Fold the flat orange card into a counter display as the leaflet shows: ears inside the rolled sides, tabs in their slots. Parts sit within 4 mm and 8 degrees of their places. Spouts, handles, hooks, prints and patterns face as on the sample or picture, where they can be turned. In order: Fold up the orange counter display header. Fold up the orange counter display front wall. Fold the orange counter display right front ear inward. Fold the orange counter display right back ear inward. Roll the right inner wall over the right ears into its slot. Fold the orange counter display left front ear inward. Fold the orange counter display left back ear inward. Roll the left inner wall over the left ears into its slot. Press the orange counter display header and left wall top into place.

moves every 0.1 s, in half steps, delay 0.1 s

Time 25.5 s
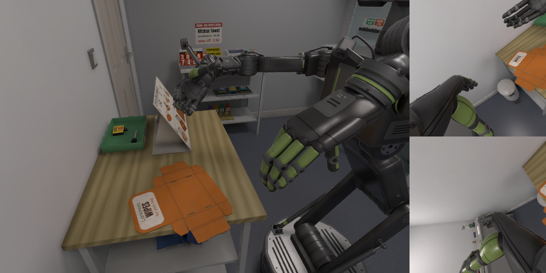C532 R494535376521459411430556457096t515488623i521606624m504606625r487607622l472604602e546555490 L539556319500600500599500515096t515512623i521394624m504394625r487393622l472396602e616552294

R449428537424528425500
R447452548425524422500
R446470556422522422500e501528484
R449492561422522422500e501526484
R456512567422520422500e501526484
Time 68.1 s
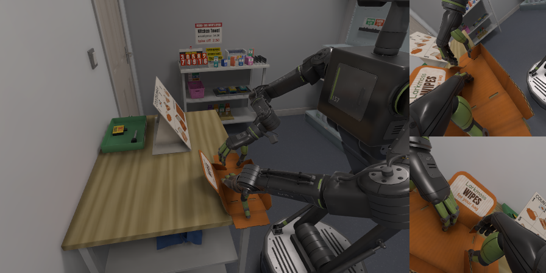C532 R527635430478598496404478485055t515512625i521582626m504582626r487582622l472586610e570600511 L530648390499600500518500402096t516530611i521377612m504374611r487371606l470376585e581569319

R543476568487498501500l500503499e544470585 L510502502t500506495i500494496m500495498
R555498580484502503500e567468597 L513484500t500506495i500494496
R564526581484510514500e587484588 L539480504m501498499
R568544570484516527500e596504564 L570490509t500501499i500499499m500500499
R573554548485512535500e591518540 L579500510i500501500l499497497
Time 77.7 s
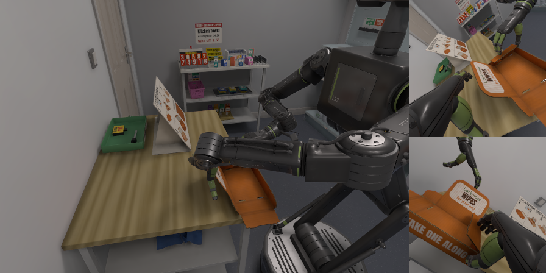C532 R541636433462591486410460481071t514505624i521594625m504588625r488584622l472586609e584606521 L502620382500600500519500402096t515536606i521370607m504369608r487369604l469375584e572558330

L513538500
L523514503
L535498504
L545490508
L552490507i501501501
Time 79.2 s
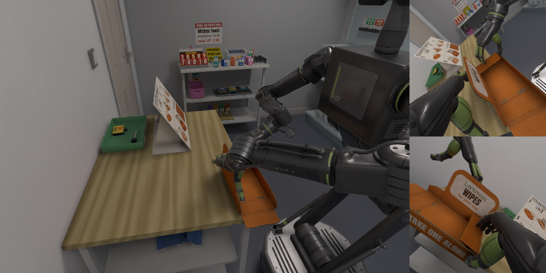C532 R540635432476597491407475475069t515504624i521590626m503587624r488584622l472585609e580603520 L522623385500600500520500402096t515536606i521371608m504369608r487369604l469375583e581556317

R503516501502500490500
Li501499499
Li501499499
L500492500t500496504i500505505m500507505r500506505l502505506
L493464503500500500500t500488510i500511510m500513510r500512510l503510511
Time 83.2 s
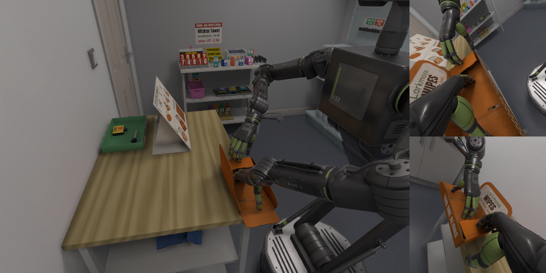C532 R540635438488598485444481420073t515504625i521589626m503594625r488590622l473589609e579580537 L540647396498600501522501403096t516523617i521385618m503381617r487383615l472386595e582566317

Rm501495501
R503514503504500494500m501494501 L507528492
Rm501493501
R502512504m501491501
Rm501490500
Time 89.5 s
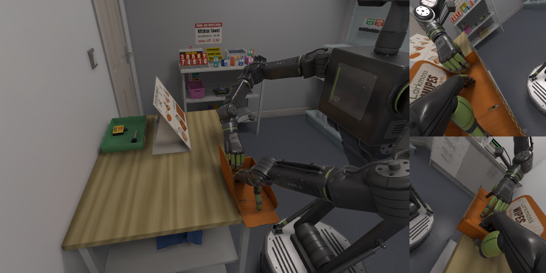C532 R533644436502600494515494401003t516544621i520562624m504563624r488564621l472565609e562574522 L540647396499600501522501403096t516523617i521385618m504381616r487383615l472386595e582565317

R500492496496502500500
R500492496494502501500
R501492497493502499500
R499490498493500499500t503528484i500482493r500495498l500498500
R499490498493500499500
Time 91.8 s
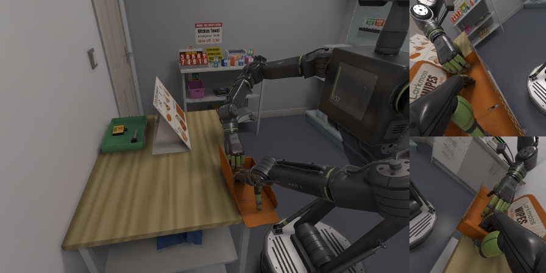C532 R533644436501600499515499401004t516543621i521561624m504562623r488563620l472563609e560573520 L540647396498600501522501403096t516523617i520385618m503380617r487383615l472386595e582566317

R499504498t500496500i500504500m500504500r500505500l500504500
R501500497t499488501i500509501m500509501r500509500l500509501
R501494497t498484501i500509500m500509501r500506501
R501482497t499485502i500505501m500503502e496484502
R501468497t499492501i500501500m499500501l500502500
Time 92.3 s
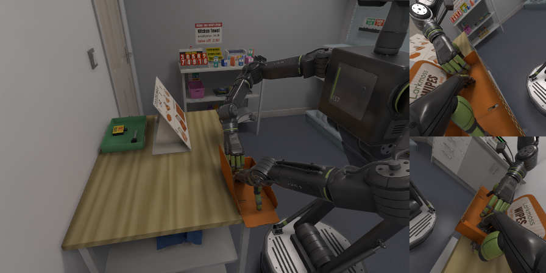C532 R533644435501600500515500401024t516531623i521569625m505570624r488570621l472571609e560573520 L540647396499600501522501403096t516523617i521385618m504380617r487383615l472386595e582565317

R501456497
R498448501
R493456519
R492474535
R495498527
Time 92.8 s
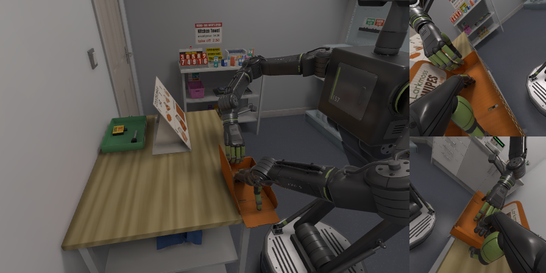C532 R532633436501600500515500401032t515523624i521570625m504570625r488571621l472573609e560567522 L540647396499600501522501403096t516523617i521385618m504380617r487383615l472386595e582565317

R500518509
R502530504t500500501
R500536504
Ri500502501
R500534509m500500502
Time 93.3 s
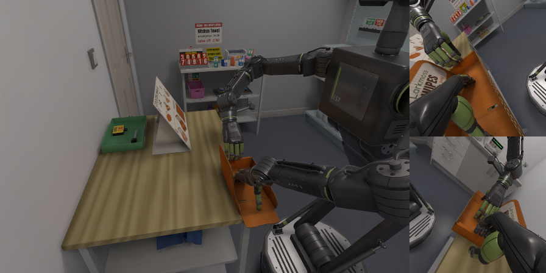C532 R531633438500600498515498401031t515523624i521568624m504570624r488571621l472573609e561568524 L540647396499600500522501403096t515523617i520385618m503380617r487383615l472386595e582565317

Ri500504502
Rm500501503 L506522495498502496500
Ri500506503
Rm500502504
Ri499507503
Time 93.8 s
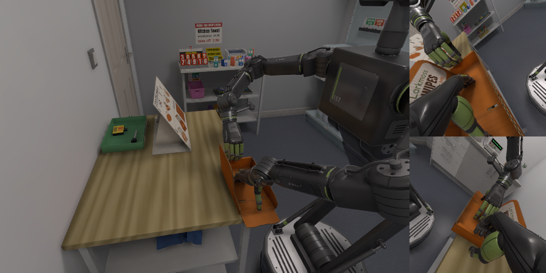C532 R531633438500600497515497401030t515523625i521567624m504569624r488571621l472573609e561568524 L540647396498600500523501403096t515522617i520385618m503380616r487383615l472386595e582565317

R501534511i499508502m500503503
hold
Ri500509501
R500540509i500509501
R500544509i500509501m500503503
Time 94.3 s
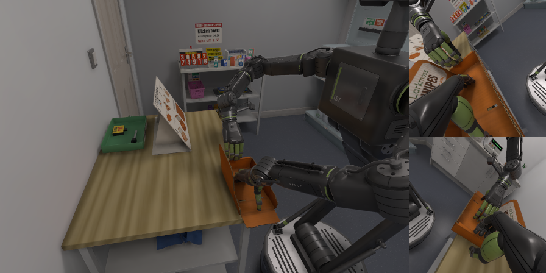C532 R531633438500600497515497401032t515523625i521569626m504570625r488571621l472573609e562568524 L540647396498600500523501403096t515523617i520385618m503380616r487383615l472386595e582565317

hold
Ri500496499
Ri500494499m500506506
R500538513m500507507
L496502500500500500500
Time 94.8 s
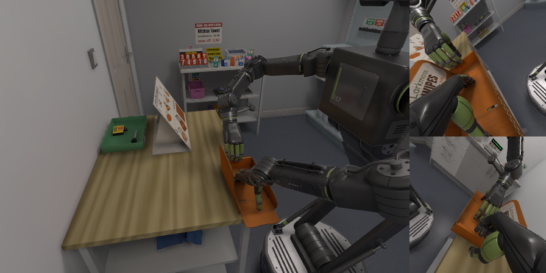C532 R531634438499600497515497401032t515523625i521572626m504568622r488571621l472573609e562569524 L540647396498600500523501403096t515522617i520385618m503380616r487383615l472386595e582565317

Rm499508508
Rm499509508 L496502502
Rm499510508
hold
Rm499511508 L496500502
Rm499512507
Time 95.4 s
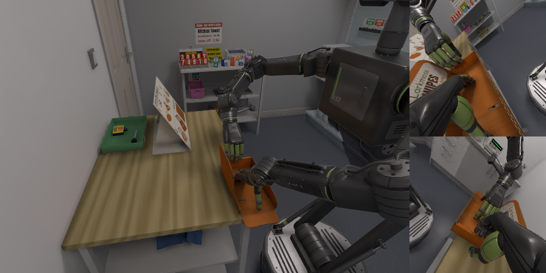C532 R531633438499600497515497401031t515523625i521571626m504567624r488571621l472573609e562569524 L540646396498600500523501403096t516522618i521385618m504381618r487383615l472386595e582565317

L498500501500500500500
Rm499513507
L496500502
Rm498513507
hold
Rm498514507
Rt500498500i500502500m498517507r500503500l500503500
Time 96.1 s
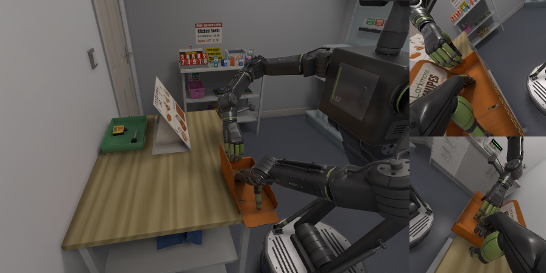C532 R531633438499600497515497401032t515523625i521571626m504568624r488571621l472573609e562568524 L540646396498600500523500403096t516521618i521386619m504381618r487383615l472386595e582565317

R500532515t500487500i500513500m498528505r500513500l501511500 Lt499499500
R499520516i500512500m498530505 Lt498501499i500498499r500499499l500499499
R500510513m498532503 Lt498503498i500497498
R499480503m501499497l499504500 Lt498503498i500497498r500498499l500498499
R506472493m502488497 Li500498499
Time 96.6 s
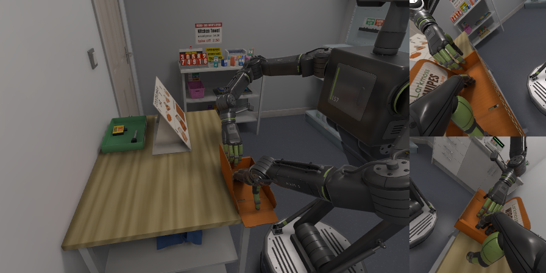C532 R531635440501600500515500401065t515511625i521583626m502599628r488583621l473584609e562569525 L538646396498600500523501403096t515523617i521384617m504381618r487382615l472385595e582565317

R509478481m502486498 Lt500501500
R509488467m501492499 Lt501500500
R508502461 L502500499m500501501
R508514465
R507524477 Lm500501501
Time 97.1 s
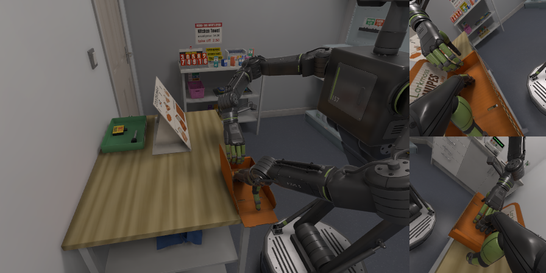C532 R532632433501600501515500401059t515510625i521583626m504584626r488583621l472586609e559567521 L539646396498600500523501403096t515524616i521382617m504381618r487381614l472386595e582565317

R506528484 L507506497499500498500
R505528487e492510484 L513512494498502496500m500502501
R500528491 L513494494
R497528495 L510470498
R500530496 L503446501
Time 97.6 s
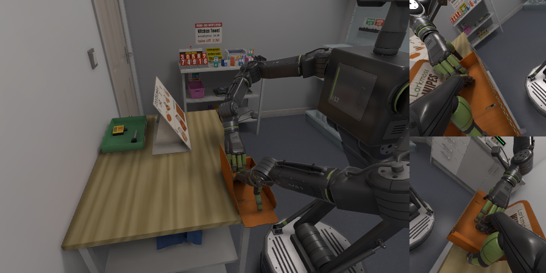C532 R533640429502600501515500401058t515510625i521583626m504583626r488583621l472586609e557571517 L541646395500600500522501402096t515524616i521382617m504382618r487381614l472386595e583565316

R501528497 L501436502m500499499
R504528498 L501442502e500468496
R504526500m500502500 L501450502m499497498
R503530503 L501470502
R504532505i500502501m500505501
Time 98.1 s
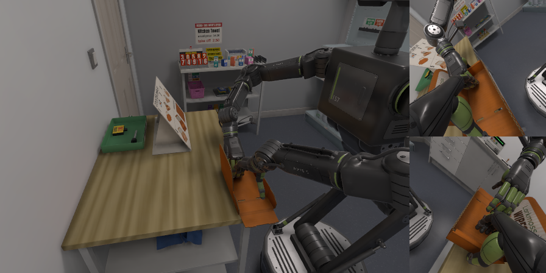C532 R532645428501600498515498401056t515510625i521581625m504580624r488583621l472586609e558574515 L541632395499600500522500402096t515524616i521382617m504382618r487381615l472386595e584557314

Ri500503501m500506501
Ri500504501m499507501
Rt500501499m499507501
Ri500506501
Rm500506502
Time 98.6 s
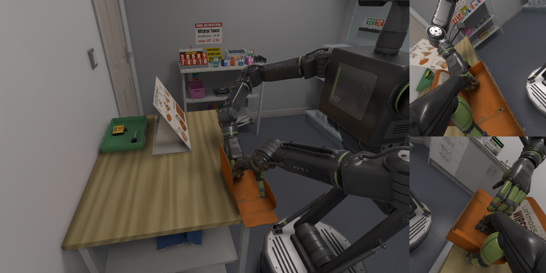C532 R532645428501600497515497401057t515510624i521580625m504583624r488583621l472586609e558575515 L541631395500600500522500402096t515524616i521382617m504382618r487381614l472386595e584557314

Ri499507501
hold
Ri499507501 L500500496
Rt500500501i499508501
hold
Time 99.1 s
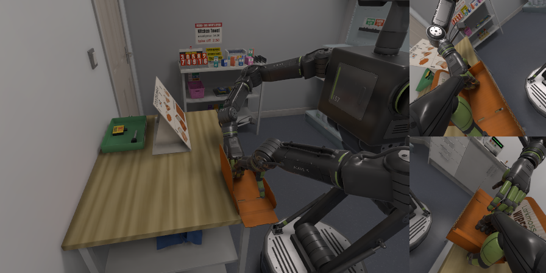C532 R532645428501600496515496401057t515510624i521581625m504584625r488583621l472586609e558575516 L541632395500600500522500402096t515524616i521382617m504382618r487381614l472386595e584557314

hold
Ri499509500
L504500494502496499500t500495504i500509506m500509506r500510506l500509507
R506528504i499509500 L512502483505484502500t500489507i500512507m500511507r500513507l500511508
R505526502t500500499i499510500m500504502 L521504473509476505500i500513507m500511507r500513506l500511508
L524502471509472505500t500492504i500514504m500512503r500512502l500511506
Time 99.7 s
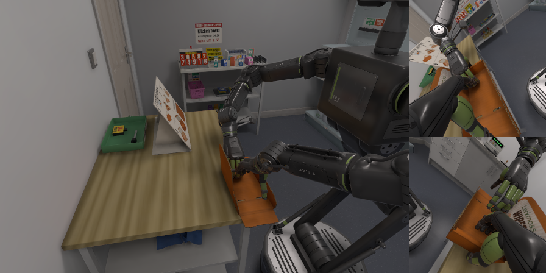C532 R532645429501600496515496401057t515511625i521582625m504584625r488583621l472586609e558575516 L542632393499600502529503404096t515518621i521391623m504390623r487391620l472394601e586557311

Ri498510500 L525502473509472505500t500486503i500511502m500512501r500510501l500509505
Rm500504502 L525502473511472504500i500510501m500512500r500513500l500511505
L526504475511472504500t500490501i500511500m500512500r500513500l500512503
L524504476509472505500t500489500i500511500m500512500r500512500l501511502
Rt500500501 L522504477509472505500t500489500i500510500m500512500r500512500l500512500
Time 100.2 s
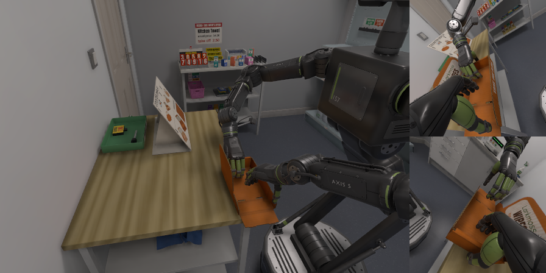C532 R532645428501600497515496401059t515510624i520586626m504583625r488583621l472586609e558575516 L549633386492599510553513416077t515501625i521410626m504408625r487410621l472413610e599558302

Ri500505500 L520506482509468505500t500489500i500511500m500512500r500512500l500504500
L518510487507464506500t500490500i500511500m500512500r500510500l500503500
Ri501506499m500504502 L515514493506458508500t500490500i500504500m500505500r500505500l500502500
Rt500506500i501500500m500500501 L512516497505454511500t501500500i500501500m500501500r500503500
Rt501513499i501495500m500497500 L511514499505454511500t501487498i500509498m500504499
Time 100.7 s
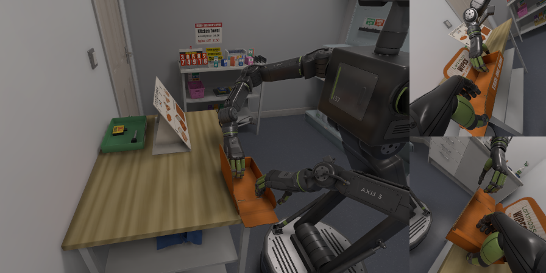C532 R532645428501600497515497401061t515510625i520589625m504583625r488583621l472586609e558575516 L554636382482598513577522440047t515485625i521423626m504424625r487424622l472422609e614571297

Rt501520497i500488500m500495500r500497500l500496500 L512514501506454508500t500496500i500503500m500502500l500501500
Rt501521497 L512514501506454508500t501485498i500507499m500504499e513554518
Rt501518498r500497500 L510512502505452511500t500502501i500497501m500500501e504558527
Rt501514499i500491501m500497501 L503508501502448510500t500503500
Rt501510499i500493500m500498501 L497506499500444509500
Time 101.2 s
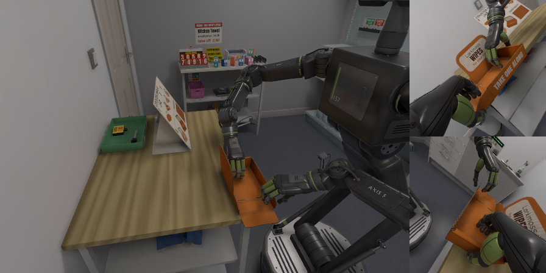C532 R532645428501600497515497401058t515512624i521589625m504581624r488581621l472582609e558575515 L557639382469595507593532480035t516477624i521428625m504426625r487425622l472423609e620587301

Rt501507500i500495501m500499501 L496506500500442509500
Rt500505500i500496500m500500501 L488506499499452507500
Rt500504500i500497500 L472504497499474503500
Rt500503500 L458500495499492498500e471500513
Rm500501501 L451498498499500494500
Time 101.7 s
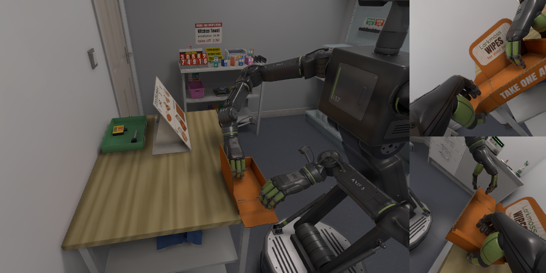C532 R532645428501600497515497401059t515511624i521589625m504581624r488580621l472582609e558575515 L552640381464593494591537517040t515481624i521426626m504426626r487425622l472423609e617604314

Rt500503500i500498501 L453496508500502491500
L456496520500500491500
L461498531501500493500t500498501
Rt500505500i500497501 L470500540501500493500
Rt500506500i500496501m500500501 L479504545501500493500t500497500e463512539
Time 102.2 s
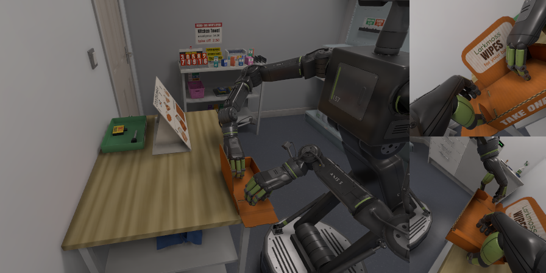C532 R532645428501600497515497401059t515511624i521589625m504581624r488580621l472582609e558575515 L541640386471595495594530517042t514483625i521426626m504426626r487425622l472423609e607604319

Rt501507500 L484506547501500493500t501497500
Rt501508499i500495500 L489506543501500493500
Rt501509499m500499501 L496504528t502499500
Ri500494500 L500498504500500496500
Rt500507500r500499500l500499500 L506488466502500490500
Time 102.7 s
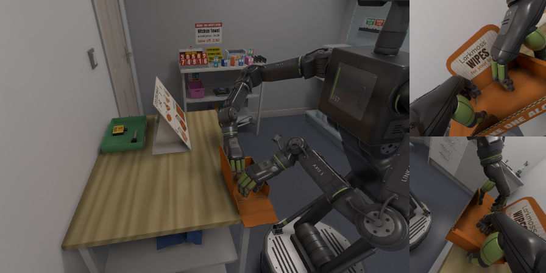C532 R532645428501600497515497401059t515511624i521589625m504581624r488580621l472582609e558575515 L538641396476597496596524517038t515479625i521426626m504426626r487425622l472423609e599607330

Rt500506500i500495500 L506478438503500483500t501501500
Rt500504500i500496500m500500501 L500470429505500478500t500502500e510454440
Rt500504500 L486466432504500476500e499448450
Rt500503500i500497501 L462468442503500474500e483452468
L447480456505500473500
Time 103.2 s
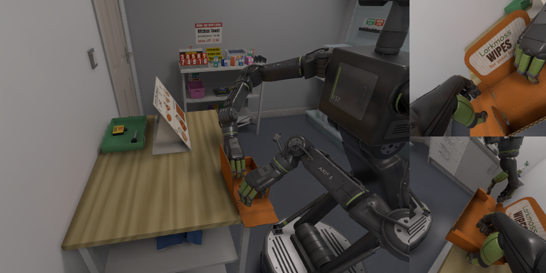C532 R532645428501600497515497401059t515510624i521588625m504581624r488579621l472581609e558575515 L537635380494600499598506518040t516480625i521426626m504426626r487425622l472423609e601599318

Ri500498501 L442500474505500478500
L454522486502500486500
Rt500505500i500497500 L478542495
Ri500496500 L504546500500500500500
L527528505
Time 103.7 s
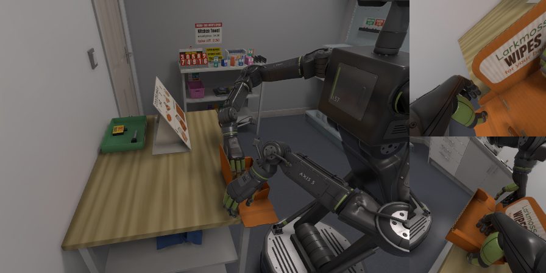C532 R532645428501600497515497401059t515510624i521588625m505581624r488579621l472581609e558575515 L527639375509600502598491517040t516480625i521426626m504426626r487425622l472423609e596595319

L540506510500500504500
Ri500497501 L547498516498500510500
Rt500504500 L546498523498500514500
L540500534497500517500
L530500541497500517500i500502500
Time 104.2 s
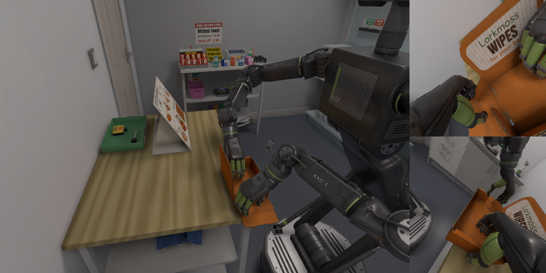C532 R532645428501600497515497401059t515510624i521588625m505581624r488579621l472581609e558575515 L537641379500600500598500517041t516480625i521424626m504426626r487425622l472423609e601599318

Rt500505500 L518500544499500516500i500503499e495520522
L507500543498500514500e488516527
L498500543497500512500i501503499
Ri500496500 L492500541497500512500t500501500
L490502540499500512500
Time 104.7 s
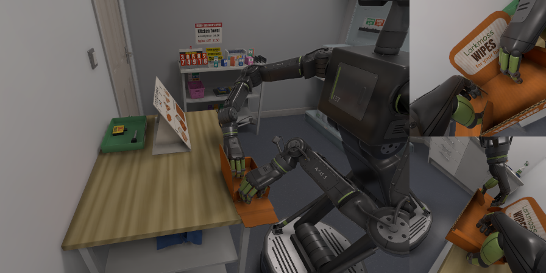C532 R532645428501600497515497401059t515510624i521588625m505581624r488579621l472581609e558575515 L540642391486599498597514518039t515480625i521427625m504426626r487425622l472423609e600604324

L491502533498500510500
L495500518
Rt500504500i500497501 Li500499501
hold
Li500498501
L502488495500502500500t500503499i500496500m500498499r500498500l500498500
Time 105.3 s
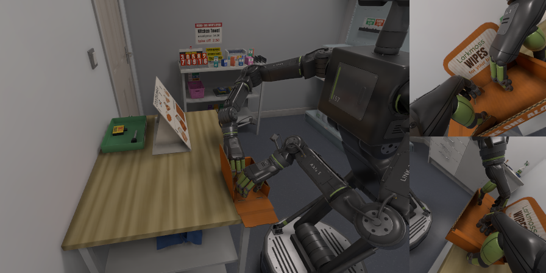C532 R532645428501600497515497401059t515510624i521588625m505581624r488579621l472581609e558575515 L538642396481598497597519517039t515481625i521427625m504426626r487425622l472423609e598607330

Rt500505500 L507462481500504504500
Ri500496500 L513442465499504507500i500496500e504474461
Rt500506500 L521444455500504504500t500502500e512468450
L534462445500504504500t500500501i499500500e536470439
Rt500505500 L553496434499506507500i500501500e569472426
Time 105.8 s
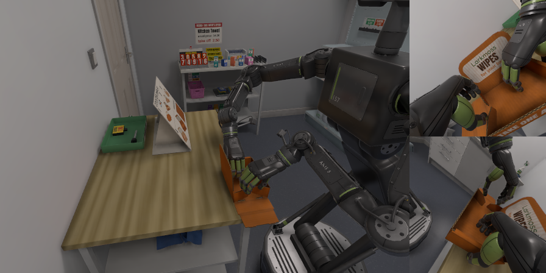C532 R532645428501600497515497401059t515511624i521589625m505581624r488579621l472581609e558575515 L540632390477597497596523514045t515483624i521422626m504424625r487423622l472421609e600603323

Rt500504500 L568524433499508516500
Ri500497501 L578544449498510529500i500501500
L579554466499512540500
L579556479498512543500
L577556484498512543500e582496486
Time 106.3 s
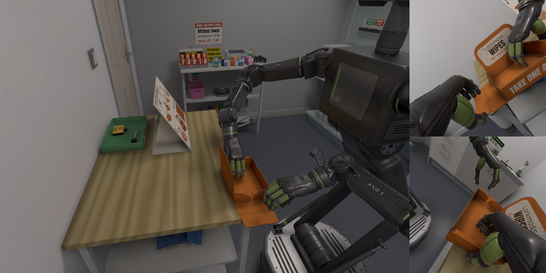C532 R532645428501600497515497401059t515510624i521588625m504581624r488579621l472581609e558575515 L558638375457590498590543506044t515483625i521423626m504424625r487423622l472421609e626597305

Rt500506500i500496500 L567548489498510538500e556500496
Rt501507500m500500501 L555540490500510533500
L534524493501506522500
L513510499
Rt500506500
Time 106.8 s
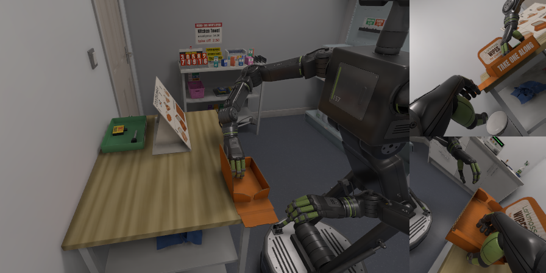C532 R532645428501600497515497401059t515510625i521588625m504581624r488579621l472581609e558575515 L574649372431572503572569498044t515483625i521424626m504424625r487423622l472421609e641597304

hold
Rt500505500
Ri500497501
L498498501
L496498502
hold
